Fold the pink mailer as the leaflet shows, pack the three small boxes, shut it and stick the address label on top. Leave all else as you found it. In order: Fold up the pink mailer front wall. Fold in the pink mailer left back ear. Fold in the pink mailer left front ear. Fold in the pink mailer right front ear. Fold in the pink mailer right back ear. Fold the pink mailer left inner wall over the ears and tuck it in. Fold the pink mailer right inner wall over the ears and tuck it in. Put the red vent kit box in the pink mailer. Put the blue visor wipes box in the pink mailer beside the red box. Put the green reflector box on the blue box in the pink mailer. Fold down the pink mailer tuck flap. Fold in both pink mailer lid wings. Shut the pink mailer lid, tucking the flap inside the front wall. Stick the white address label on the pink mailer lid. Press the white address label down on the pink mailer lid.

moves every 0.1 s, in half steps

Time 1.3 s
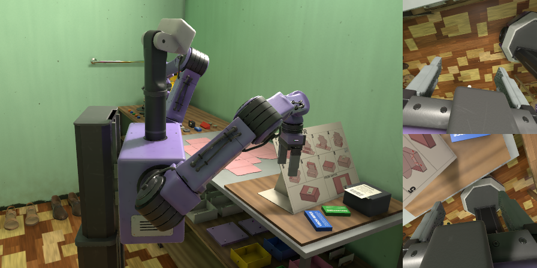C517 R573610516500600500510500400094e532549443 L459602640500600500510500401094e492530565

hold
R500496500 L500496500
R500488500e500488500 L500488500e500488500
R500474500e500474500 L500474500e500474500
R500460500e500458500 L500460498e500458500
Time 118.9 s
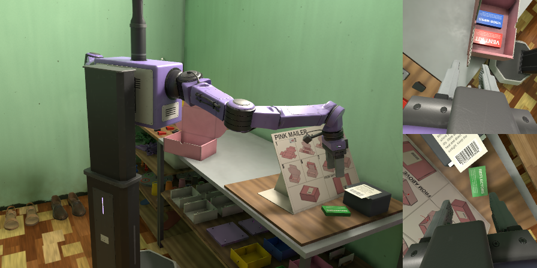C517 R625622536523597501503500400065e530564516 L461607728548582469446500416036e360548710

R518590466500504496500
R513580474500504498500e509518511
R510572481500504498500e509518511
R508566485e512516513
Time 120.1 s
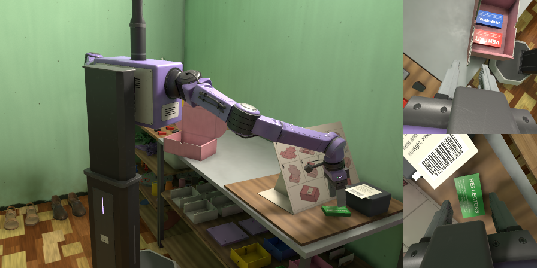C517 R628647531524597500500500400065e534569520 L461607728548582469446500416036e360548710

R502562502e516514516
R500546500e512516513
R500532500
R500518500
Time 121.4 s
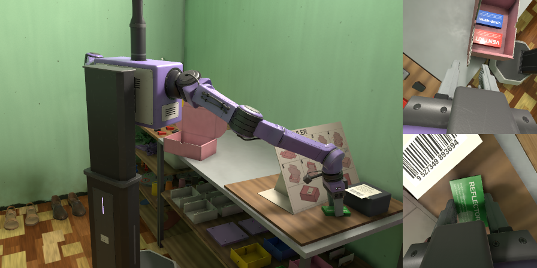C517 R628656531524597500500500400049e537571523 L461607728548582469446500416036e360548710

R500482500
R500462500
R498444500
R498436500
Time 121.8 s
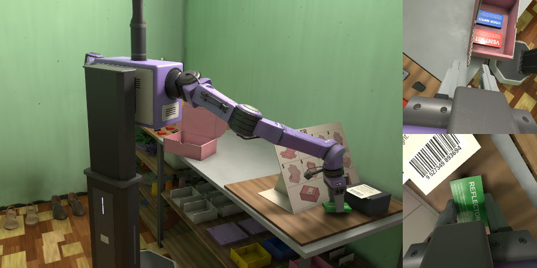C517 R628650532524597500500501400049e536570521 L461607728548582469446500416036e360548710

R500446500
R500468500
hold
hold
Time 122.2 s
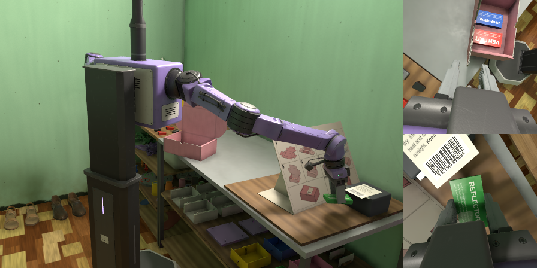C517 R628643532524597500500500400049e534568519 L461607728548582469446500416036e360548710

hold
hold
R487494493
R477484489e472508481
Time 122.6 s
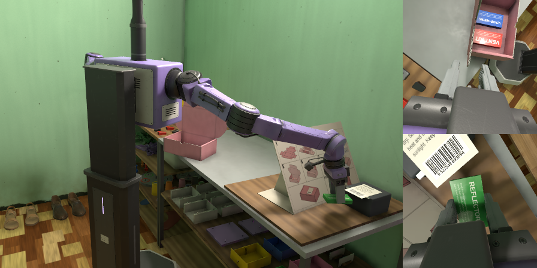C517 R627643531524597500500500400049e534568519 L461607728548582469446500416036e360548710

R473454489
R481426496
R510402517500496502500
R537392542500494502500
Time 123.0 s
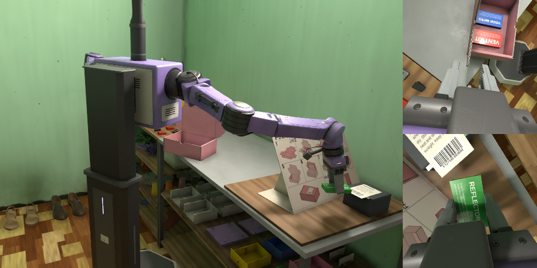C517 R625630531524597501501501400049e529566515 L461606728548582469446500416036e360548710

R548384567498490504500e550472532
R541380580498488504500
R521376590498484504500
R499378597498482504500
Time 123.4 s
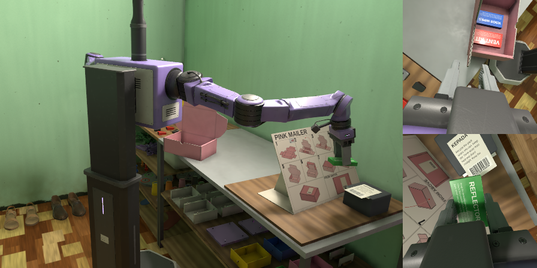C517 R632609546522598502509500400049e538561521 L461607728548582469446500416036e360548710

R476386603498480504500
R458398610498480504500
R440412612498480504500
R429422615500478504500
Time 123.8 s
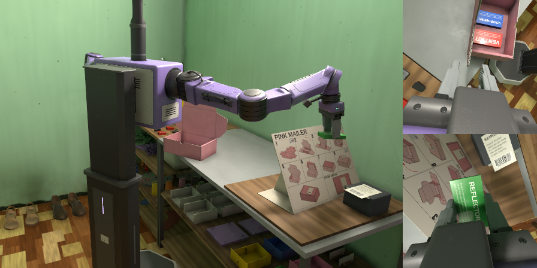C517 R624591565519598504521499402049e542558524 L461607728548582469446500416036e360548710

R414434613501478506500
R404446614501476506500
R396460613498476504500
R390472611498476504500
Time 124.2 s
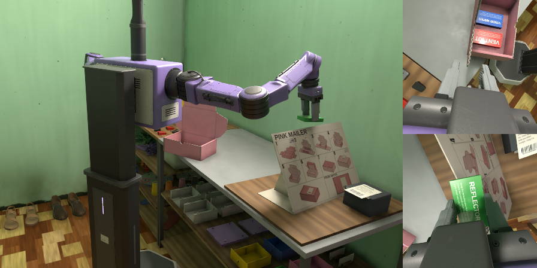C517 R608581585517598506535500406049e543556525 L461607728548582469446500416036e360548710

R386482610500478504500
R382492608500478504500
R379502607500478502500
R377510603500478502500
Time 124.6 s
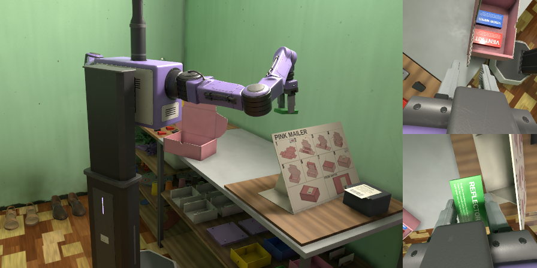C517 R588580604516599507547499412049e545554528 L461607728548582469446500416036e360548710

R377518603502478502500
R377526601502478502500
R379534599502480502500
R378542597502480502500
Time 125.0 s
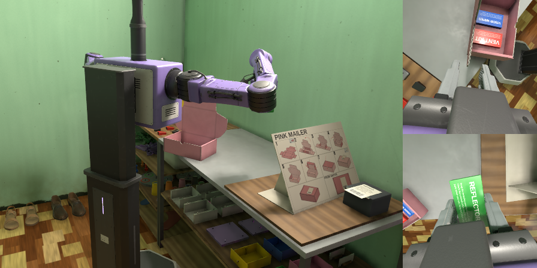C517 R567584621515598510558499418049e550552534 L461607728548582469446500416036e360548710

R380548596502480502500
R380552596502480502500
R382558594504480500500
R382564592504480500500
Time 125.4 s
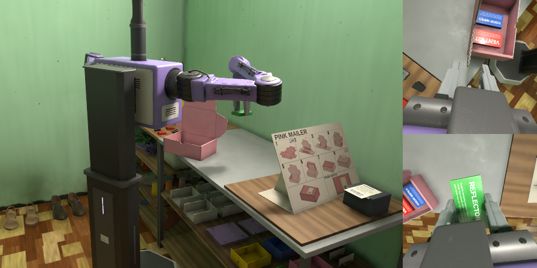C517 R546593638514598512567500426049e558550549 L461607728548582469446500416036e360548710

R386568592504482500500
R388572592504482500500e525506632
R392578591504484500500e516518637
R394584589504484500500
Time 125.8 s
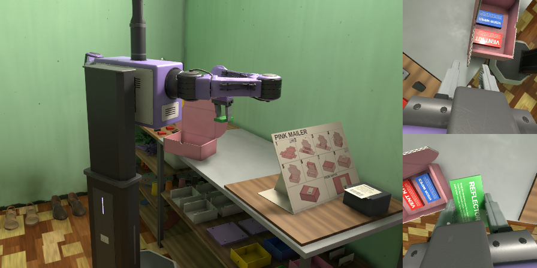C517 R527606655514598515575499433049e563550572 L461607728548582469446500416036e360548710

R398588588504484500500
R402590590506484499500e477538636
R406594589506486499500e466552627
R411598587506488499500e455560618
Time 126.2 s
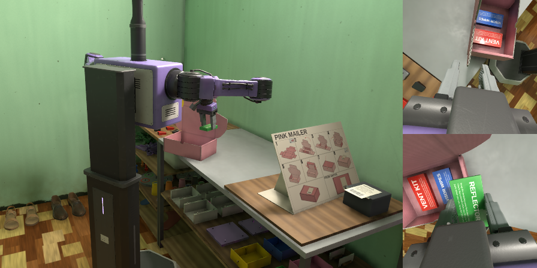C517 R511622670514597518580500440049e560556596 L461607728548582469446500416036e360548710

R423594579504488500500e451554602
R436590570504490500500e451554582
R454592552e460554555
R470596534502496500500e466556534
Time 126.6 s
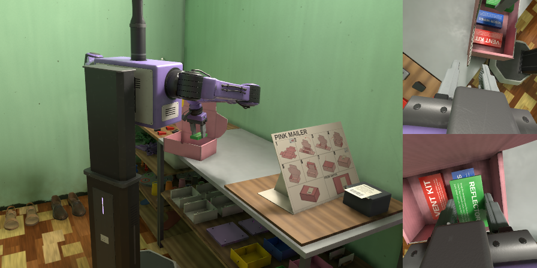C517 R500638682513597520583500444049e552566612 L461607728548582469446500416036e360548710

R486596516e476552515
R495586505502498502500e484542504
R500568500e490534497
R502552498e494526497
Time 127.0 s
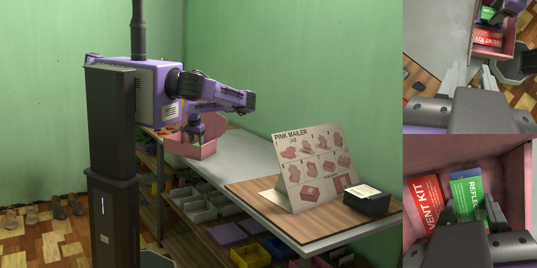C517 R499652684513597520584500445049e548574615 L461607728548582469446500416036e360548710

R502528500
R500514498500500500514
hold
hold
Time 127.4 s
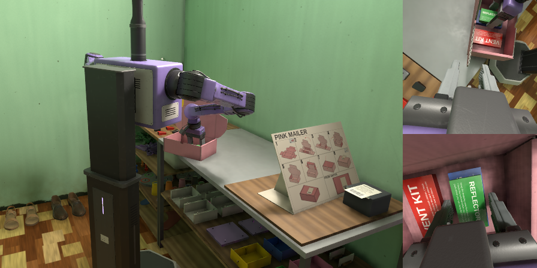C517 R499654683513597520584500445063e547576615 L461607728548582469446500416036e360548710

hold
R500500500
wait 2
R500462500
R500422500e514462498
R494390501500498500500e514448502
